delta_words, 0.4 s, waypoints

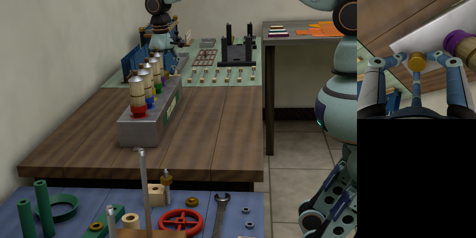R -82 443 1673, 0 100 1, -91 0 -41, 48, tips 0 -32 146, 28 16 147, -28 16 147. Base. Camera 1352, -2 35 94, 100 6 0

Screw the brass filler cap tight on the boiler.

R right 0 ccw 52 close 1t500500500i500500500m499501500
